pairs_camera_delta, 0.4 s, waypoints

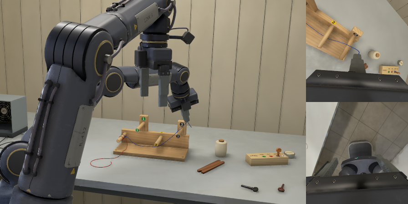R 0 -14 892, -2 98 22, 38 21 -90, 110. L 133 65 1442, 20 76 62, 93 -34 11, 0. Camera 1347, 2 -98 -22

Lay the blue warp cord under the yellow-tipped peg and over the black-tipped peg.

R: position x=+0 y=+0 z=-1 | L: position x=+40 y=+21 z=+4 rotation rx=+1.2 ry=-11.2 rz=-13.7 grip=+1
